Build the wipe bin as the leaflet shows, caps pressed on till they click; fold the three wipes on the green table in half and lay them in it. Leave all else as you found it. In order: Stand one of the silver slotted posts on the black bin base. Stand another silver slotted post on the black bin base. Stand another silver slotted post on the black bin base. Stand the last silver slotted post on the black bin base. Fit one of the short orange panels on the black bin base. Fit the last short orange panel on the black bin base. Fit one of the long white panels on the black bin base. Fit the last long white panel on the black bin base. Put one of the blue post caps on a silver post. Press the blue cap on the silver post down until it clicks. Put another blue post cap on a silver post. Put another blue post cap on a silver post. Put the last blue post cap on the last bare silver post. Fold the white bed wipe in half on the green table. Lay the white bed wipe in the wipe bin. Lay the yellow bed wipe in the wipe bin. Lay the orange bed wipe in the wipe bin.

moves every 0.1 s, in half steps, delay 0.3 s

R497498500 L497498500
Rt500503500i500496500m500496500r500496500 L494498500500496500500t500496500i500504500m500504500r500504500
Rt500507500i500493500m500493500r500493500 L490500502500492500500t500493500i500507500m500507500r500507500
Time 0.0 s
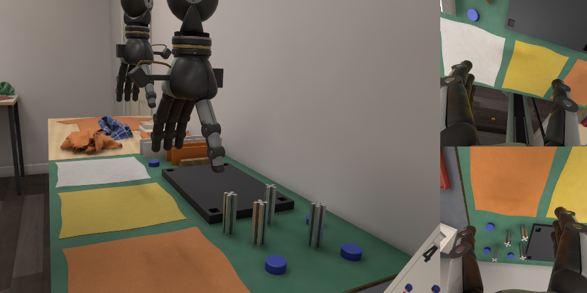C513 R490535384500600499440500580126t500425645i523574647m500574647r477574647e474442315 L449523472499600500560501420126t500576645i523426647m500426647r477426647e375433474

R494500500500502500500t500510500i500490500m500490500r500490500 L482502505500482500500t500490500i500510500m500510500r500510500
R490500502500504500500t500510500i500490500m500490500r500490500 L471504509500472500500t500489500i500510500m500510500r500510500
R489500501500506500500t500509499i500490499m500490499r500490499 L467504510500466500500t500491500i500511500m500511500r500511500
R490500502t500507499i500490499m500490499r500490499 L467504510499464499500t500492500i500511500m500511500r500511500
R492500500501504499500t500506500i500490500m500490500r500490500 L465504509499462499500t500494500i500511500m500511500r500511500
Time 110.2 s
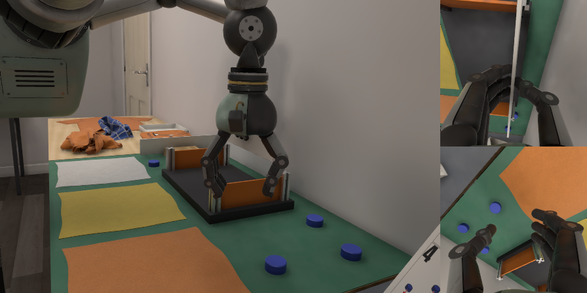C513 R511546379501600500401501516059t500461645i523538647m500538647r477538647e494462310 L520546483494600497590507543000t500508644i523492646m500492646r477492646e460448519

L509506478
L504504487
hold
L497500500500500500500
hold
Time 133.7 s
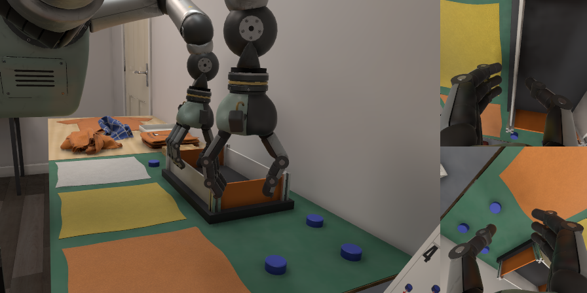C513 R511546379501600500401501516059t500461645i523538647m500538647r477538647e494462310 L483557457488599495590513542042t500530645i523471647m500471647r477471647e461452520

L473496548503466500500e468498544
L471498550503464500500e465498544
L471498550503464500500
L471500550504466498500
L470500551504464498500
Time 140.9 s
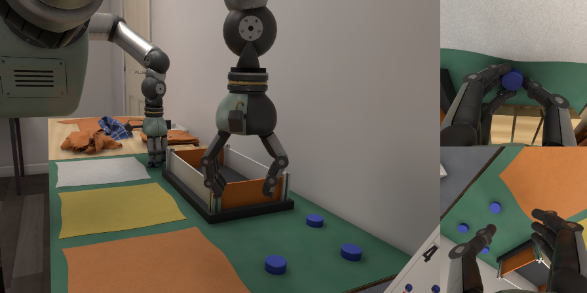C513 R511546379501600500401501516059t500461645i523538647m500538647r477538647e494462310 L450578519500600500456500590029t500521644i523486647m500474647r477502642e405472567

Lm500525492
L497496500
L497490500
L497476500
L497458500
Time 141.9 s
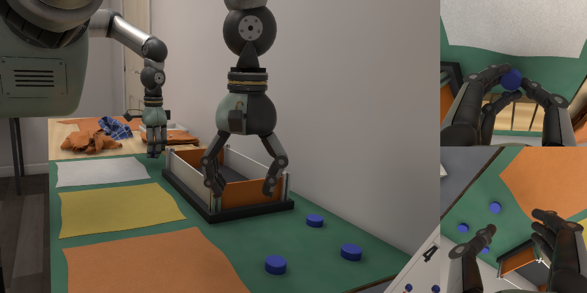C513 R511546379501600500401501516059t500461645i523538647m500538647r477538647e494462310 L449569519500600500456500590029t500519643i523487647m500473647r477509639e403468567

L505450488e503468494
L510454480e518466489
L518462471e535456483
L525472463e547456478
L526484459e554468476
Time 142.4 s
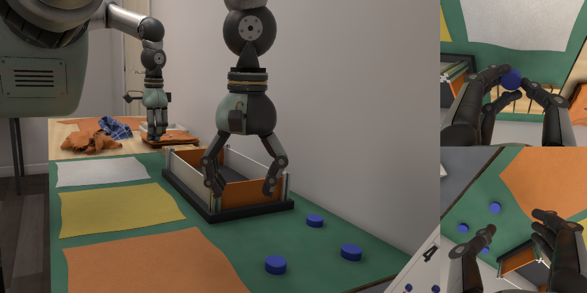C513 R511546379501600500401501516059t500461645i523538647m500538647r477538647e494462310 L451555518500600500456500590029t500519643i523487647m500473647r477509639e400460566

L526492456t500474488m500526491
L529496456
L529498456
L526500456
L527500455
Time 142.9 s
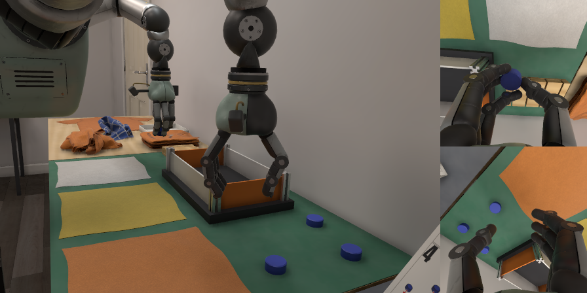C513 R511546379501600500401501516059t500461645i523538647m500538647r477538647e494462310 L458549508500600501456499590029t500519643i523487647m500473647r477509639e413451560

L526500456
L522498463e541492472
L514498475e527492479
L506498487
hold
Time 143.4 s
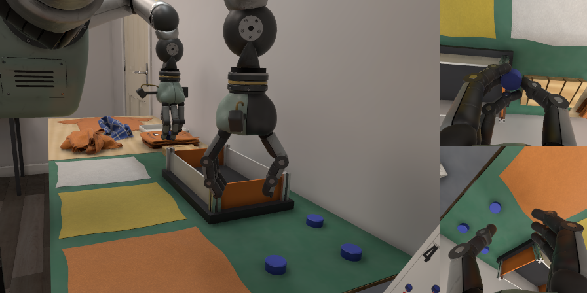C513 R511546379501600500401501516059t500461645i523538647m500538647r477538647e494462310 L466550496500600501456499590029t500519643i523487647m500473647r477509639e428449553

L499500501
hold
hold
hold
hold
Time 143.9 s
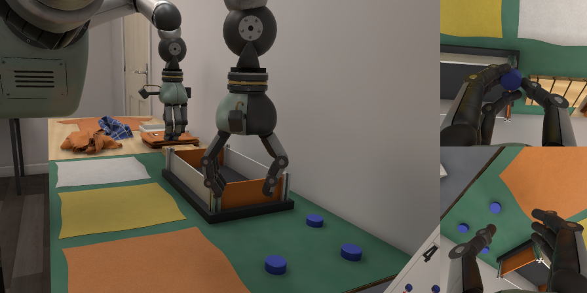C513 R511546379501600500401501516059t500461645i523538647m500538647r477538647e494462310 L468550493500600501456499590029t500519643i523487647m500473647r477509639e432448550

L496498502
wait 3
L497502500
L497504500499500499500t500475488m500527490
L496510502494500497500
L494514500493500496500
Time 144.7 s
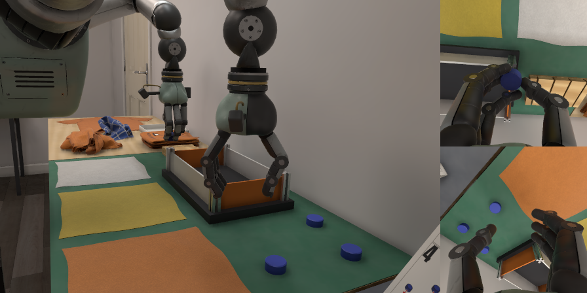C513 R511546379501600500401501516059t500461645i523538647m500538647r477538647e494462310 L468550493500600501456500590029t500519643i523487647m500473647r477509639e432448550

L493514499493500496500
L494514500493498496500
L494514500494500497500
L494514500496500496500
L496510499496500496500
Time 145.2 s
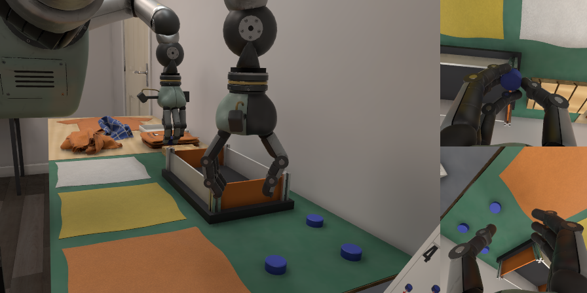C513 R511546379501600500401501516059t500461645i523538647m500538647r477538647e494462310 L467553493502600495456505590029t500520643i523487647m500473647r477509639e429451553

L496506499
L497502500499500499500
hold
hold
L497500500
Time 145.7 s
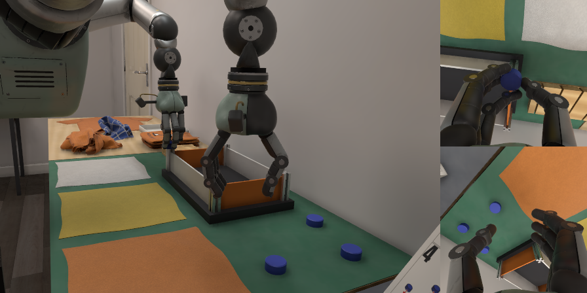C513 R511546379501600500401501516059t500461645i523538647m500538647r477538647e494462310 L466556493505600492456509589029t500520643i523487647m500473647r477509639e427455556

L496502499
L496502499
L497504500
L497506500
L497508500
L497510500
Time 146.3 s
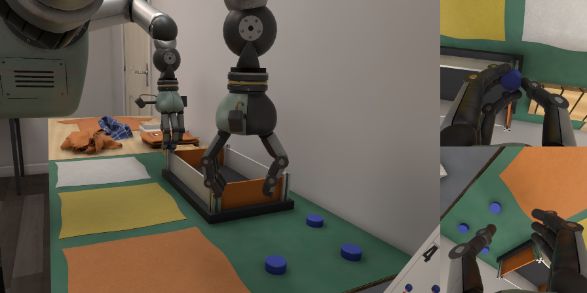C513 R511546379501600500401501516059t500461645i523538647m500538647r477538647e494462310 L466556492505600492456510589029t500520643i523487647m500473647r477509639e426455556

L497512503t500475489i500519492m500527489
hold
hold
hold
L496506502
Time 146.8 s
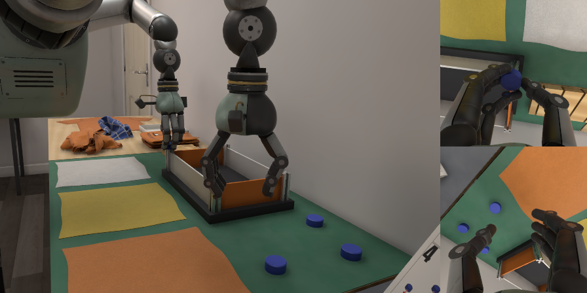C513 R511546379501600500401501516059t500461645i523538647m500538647r477538647e494462310 L466557492505599491456510589029t500520643i523488646m500473646r477509639e426456556

L496502502
L496498502t500474488i500517494
L497496500
L496496499
hold
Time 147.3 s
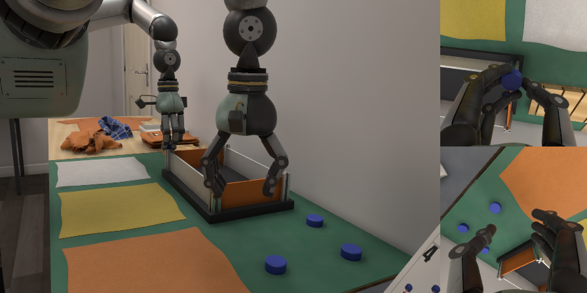C513 R511547379501600500401501516059t500461645i523538647m500538647r477538647e494462310 L466557492505599491456510589029t500520644i523488646m500474646r477509639e426456556

hold
hold
L500498500504500504500
L501498499507500507500
L503500497505500507500
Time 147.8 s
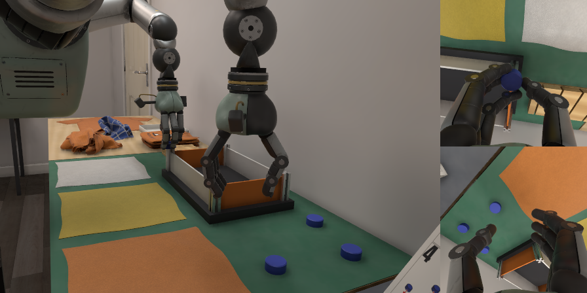C513 R511546379501600500401501516059t500461645i523538647m500538647r477538647e494462310 L466556492505600492456510589029t500520644i523488647m500474646r477509639e426456556

hold
L497502500
L496502502
L496504502
Li500518492
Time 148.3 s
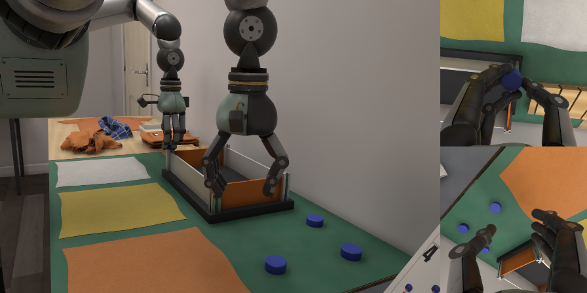C513 R511547379501600500401501516059t500461645i523538647m500538647r477538647e494462310 L467556492501600495456505590029t500520644i523488647m500474646r477509639e431454553

hold
hold
L497502500
L497504500
L497504500
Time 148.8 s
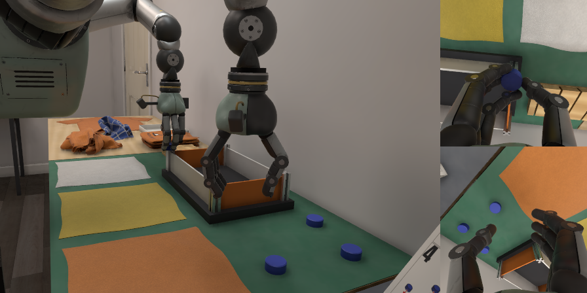C513 R511546379501600500401501516059t500461645i523538647m500538647r477538647e494462310 L466557492501600495456505590029t500520644i523488647m500474646r477509639e431455553

L497504500
hold
L499504501
Le504496496
hold
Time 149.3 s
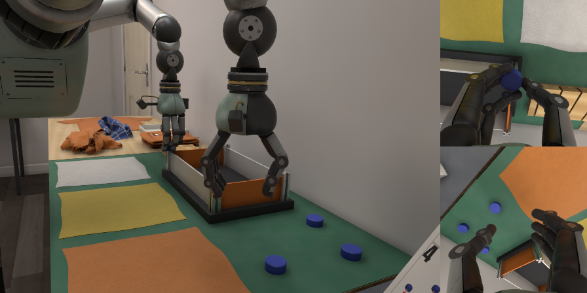C513 R511546379501600500401501516059t500461645i523538647m500538647r477538647e494462310 L466557492501600495456505590029t500520644i523488647m500474646r477509639e431455553

L497504500
hold
L497506500
L497508500
hold
hold
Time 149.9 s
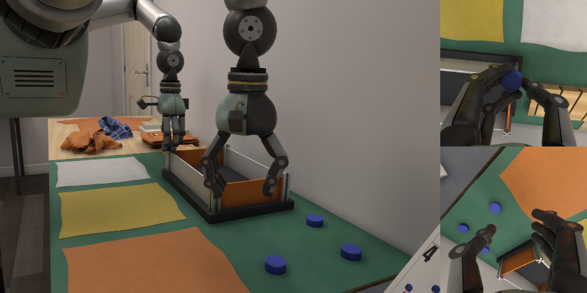C513 R511546379501600500401501516059t500461645i523538647m500538647r477538647e494462310 L466557492501600495456505590029t500520644i523488647m500474646r477509639e431454553

L496510502
L496512502
hold
hold
L497514500
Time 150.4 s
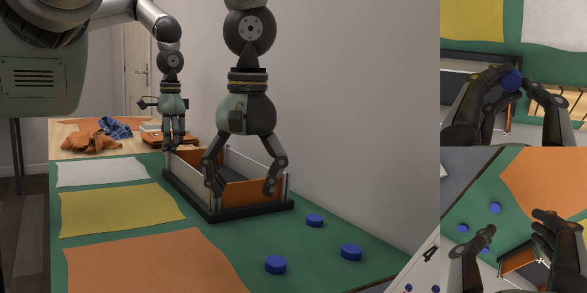C513 R511546379501600500401501516059t500461645i523538647m500538647r477538647e494462310 L466558492501600495456505590029t500520644i523488647m500474646r477509639e431455553

L497516500
Lt500471485i500518491m500521495
hold
hold
hold
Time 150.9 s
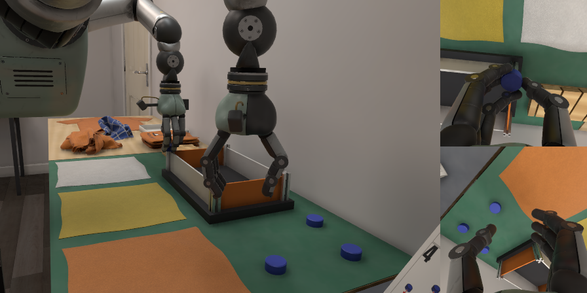C513 R511546379501600500401501516059t500461645i523538647m500538647r477538647e494462310 L466558492501600495456505590029t500520644i523489647m500474646r477509639e431455553

L496514502
L496512502
L496508502
L496506502
L496502502
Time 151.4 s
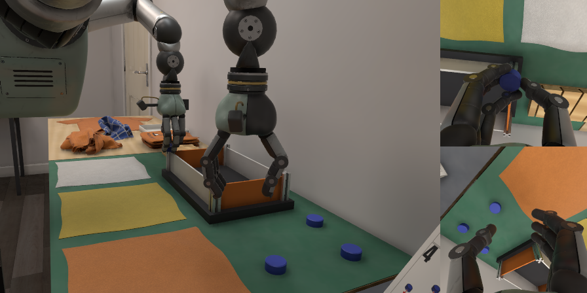C513 R511546379501600500401501516059t500461645i523538647m500538647r477538647e494462310 L466558492501600494456506590029t500518642i523487647m500472647r477509639e431455553

L496498502
L497496500
L497494500
L497492500
Lt500475487m500524493
hold
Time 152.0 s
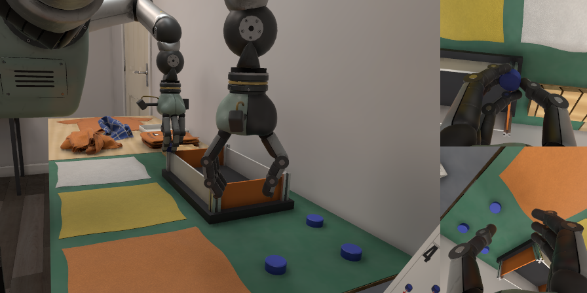C513 R511546379501600500401501516059t500461645i523538647m500538647r477538647e494462310 L466558492501600494456506590029t500518642i523487647m500471647r477509639e431455553

hold
L497496503
hold
L496496504
L496498504
L496498504
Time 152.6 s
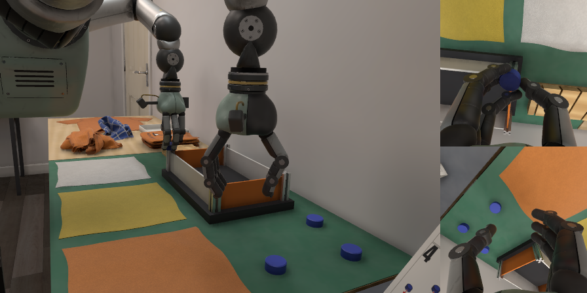C513 R511546379501600500401501516059t500461645i523538647m500538647r477538647e494462310 L466556492501600494456506590029t500518642i523487647m500471647r477509639e431454553

L496498504
L496498504
L496500504503500500500
hold
hold
